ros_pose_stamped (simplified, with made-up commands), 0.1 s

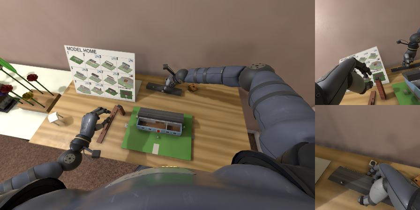R 637 -122 827, -6 52 -85, 88 -37 -29, 48, tips 15 4 124, 16 89 126, 6 43 74, -10 40 66, -22 39 60. L 398 202 952, 61 -42 -67, -74 0 -67, 15, tips 15 -32 125, 24 -62 126, 6 -62 126, -10 -40 66, -21 -39 59. Base. Camera 116 -8 1479, 51 -6 -86, -12 -99 0
right_pose: {position: {x: 0.6368, y: -0.1224, z: 0.8266}, orientation: {x: -0.820, y: -0.504, z: -0.114, w: 0.248}}
right_gripper: {position: 0.0476}
right_thumb: {thumb_x: 0.0147, thumb_y: 0.0037, thumb_z: 0.1242}
right_index: {index_x: 0.0156, index_y: 0.0891, index_z: 0.1257}
right_middle: {middle_x: 0.0061, middle_y: 0.0434, middle_z: 0.0738}
right_ring: {ring_x: -0.0099, ring_y: 0.0404, ring_z: 0.0658}
right_little: {little_x: -0.0216, little_y: 0.0390, little_z: 0.0596}
left_pose: {position: {x: 0.3976, y: 0.2017, z: 0.9516}, orientation: {x: -0.590, y: 0.698, z: -0.391, w: 0.107}}
left_gripper: {position: 0.0153}
left_thumb: {thumb_x: 0.0149, thumb_y: -0.0318, thumb_z: 0.1245}
left_index: {index_x: 0.0241, index_y: -0.0620, index_z: 0.1257}
left_middle: {middle_x: 0.0064, middle_y: -0.0622, middle_z: 0.1256}
left_ring: {ring_x: -0.0097, ring_y: -0.0403, ring_z: 0.0659}
left_little: {little_x: -0.0211, little_y: -0.0392, little_z: 0.0594}
base: {forward: 0.0000, left: 0.0000, turn_left: 0.000}

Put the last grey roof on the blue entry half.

right_pose: {position: {x: 0.6358, y: -0.1221, z: 0.8245}, orientation: {x: -0.820, y: -0.503, z: -0.111, w: 0.250}}
right_gripper: {position: 0.0409}
right_thumb: {thumb_x: 0.0147, thumb_y: 0.0086, thumb_z: 0.1242}
right_index: {index_x: 0.0146, index_y: 0.0851, index_z: 0.1251}
right_middle: {middle_x: 0.0062, middle_y: 0.0435, middle_z: 0.0739}
right_ring: {ring_x: -0.0099, ring_y: 0.0404, ring_z: 0.0656}
right_little: {little_x: -0.0213, little_y: 0.0391, little_z: 0.0588}
left_pose: {position: {x: 0.3982, y: 0.2016, z: 0.9514}, orientation: {x: -0.590, y: 0.698, z: -0.391, w: 0.107}}
left_gripper: {position: 0.0154}
left_thumb: {thumb_x: 0.0149, thumb_y: -0.0315, thumb_z: 0.1245}
left_middle: {middle_x: 0.0065, middle_y: -0.0628, middle_z: 0.1256}
left_ring: {ring_x: -0.0097, ring_y: -0.0404, ring_z: 0.0659}
left_little: {little_x: -0.0217, little_y: -0.0391, little_z: 0.0594}
